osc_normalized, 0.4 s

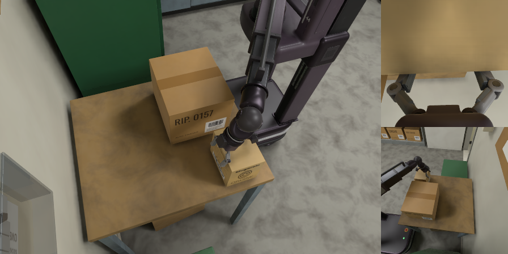R 505 546 122, 41 0 -91, 0 100 0, 70. Camera 737 892 935, -19 -50 -85, -95 32 2

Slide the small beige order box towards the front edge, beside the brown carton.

[0.077, -0.002, -0.002, 0.000, 0.000, 0.000, -1.00]
